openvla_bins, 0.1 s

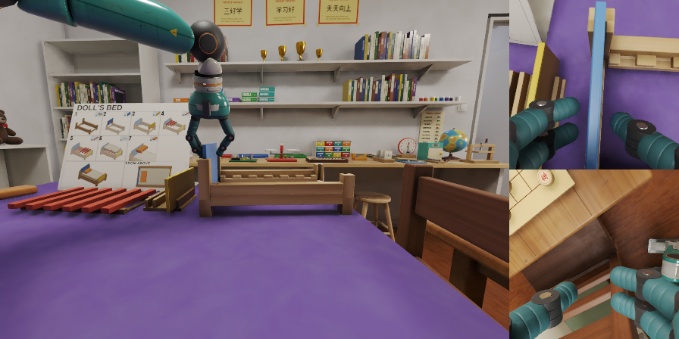R 401 -18 -27, 5 97 22, -56 21 -80, 25, tips 0 -22 145, 12 21 146, -12 21 147. L -110 -49 533, -7 84 53, 100 4 7, 24, tips 0 21 146, 12 -19 147, -12 -20 147. Base. Head 34 9. Camera 949, 0 -99 -15

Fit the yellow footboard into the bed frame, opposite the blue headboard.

128 128 128 128 128 128 51 128 128 128 128 128 128 128 128 128 128 128 128 128 128 128 54 128 128 128 128 128 128 128 128 128 128 128 128 128 128
